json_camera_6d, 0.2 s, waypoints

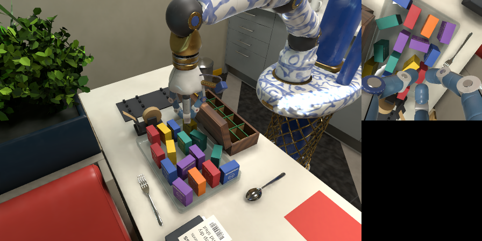R 18 -14 603, 4 76 65, -88 33 -34, 11, tips 0 -14 147, 12 7 146, -12 7 146. Base. Camera 674, -4 -75 -66
{"arm": {"position": [0.018, -0.014, 0.603], "rotation": [0.472, 0.557, -0.684, -0.881, 0.335, -0.335], "gripper": 0.011, "thumb": [0.000, -0.014, 0.147], "index": [0.012, 0.007, 0.146], "middle": [-0.012, 0.007, 0.146]}, "base": [0.000, 0.000, 0.000]}

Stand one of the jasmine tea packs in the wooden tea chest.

{"arm": {"position": [0.018, -0.014, 0.603], "rotation": [0.472, 0.557, -0.683, -0.881, 0.335, -0.335], "gripper": 0.011, "thumb": [0.000, -0.013, 0.147], "index": [0.011, 0.007, 0.147], "middle": [-0.012, 0.007, 0.147]}, "base": [0.005, 0.039, 0.000]}
